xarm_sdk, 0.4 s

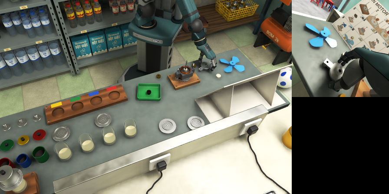R 248 458 823, 0 0 -100, 40 91 0, 62, tips 16 8 125, 24 85 125, 7 86 125. Base. Camera 1287 560 1784, -56 -26 -79, -42 91 0
arm.set_servo_cartesian([247.9, 457.9, 823.2, -180.0, 0.2, 156.2])
arm.set_gripper_position(550)
arm.move_thumb(15.5, 7.9, 124.5)
arm.move_index(24.2, 84.5, 125.2)
arm.move_middle(6.6, 85.5, 125.3)
base.move(0.0, 0.0, 0.0)

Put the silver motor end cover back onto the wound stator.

arm.set_servo_cartesian([247.9, 458.0, 823.2, -180.0, 0.3, 156.1])
arm.set_gripper_position(437)
arm.move_thumb(15.6, 13.7, 124.5)
arm.move_index(24.2, 76.3, 125.2)
arm.move_middle(6.6, 77.7, 125.4)
